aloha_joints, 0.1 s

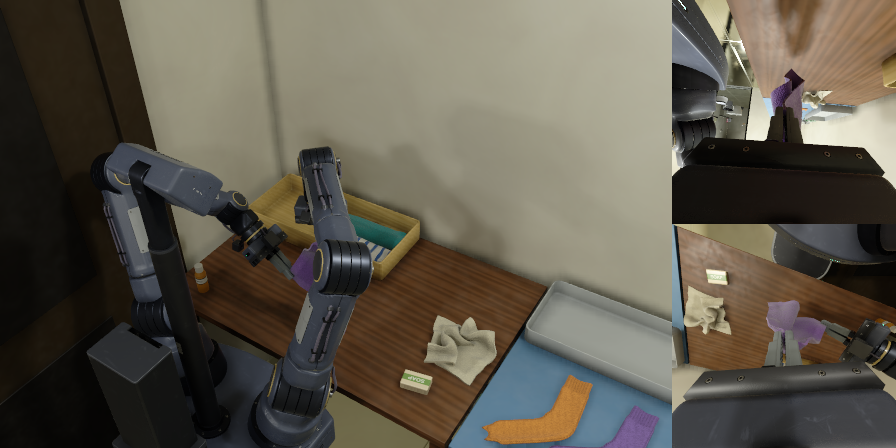R joints -28 12 15 89 -18 93 22, 350 -66 339, 0 0 -100, -38 92 0, 4. L joints 16 14 20 123 37 48 -112, 355 53 186, 0 -78 -63, 100 1 0, 3. Torso joints 493. Base. Camera -607 -828 1376, 62 47 -63, 57 -82 -5
[0.272, 0.241, 0.353, 2.143, 0.639, 0.836, -1.947, 0.03, -0.487, 0.216, 0.260, 1.550, -0.312, 1.623, 0.376, 0.04, 0.493, 0.000, 0.000, 0.000]

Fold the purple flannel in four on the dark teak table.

[0.252, 0.187, 0.335, 2.130, 0.554, 0.871, -1.861, 0.00, -0.472, 0.207, 0.271, 1.579, -0.312, 1.604, 0.266, 0.02, 0.493, 0.000, 0.000, 0.000]
